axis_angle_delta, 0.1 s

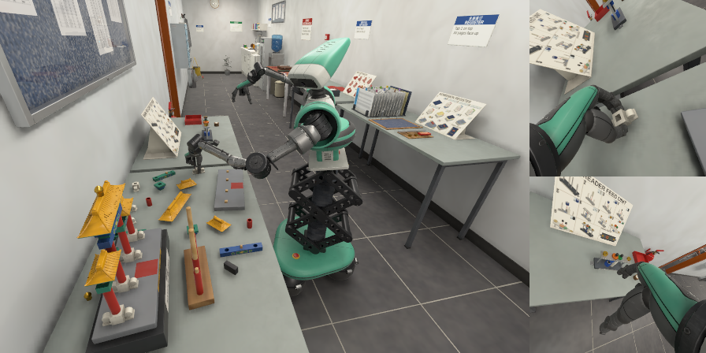R 521 -297 285, 1 0 -100, 99 -17 1, 96, tips 15 -12 123, 24 105 124, 6 106 125, -10 40 66, -22 39 59. L 649 153 23, 0 0 -100, -59 81 0, 26, tips 15 -26 125, 24 -67 126, 7 -67 126, -10 -40 66, -21 -39 60. Base. Camera 109 1267 672, 14 -86 -50, -98 -18 3

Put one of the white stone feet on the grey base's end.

right position: 0.0 0.0 0.0; thumb: 0.0 0.0 0.0; index: -0.1 0.0 0.0; middle: 0.0 0.0 0.0; ring: 0.0 0.0 0.0; little: 0.0 0.0 0.0
left position: -0.1 0.0 -0.1; gripper: 0.8; thumb: 0.2 -1.7 -0.6; index: -0.2 0.7 -0.3; middle: -0.1 0.6 -0.3; ring: 0.0 0.0 -0.2; little: 0.0 0.0 -0.2
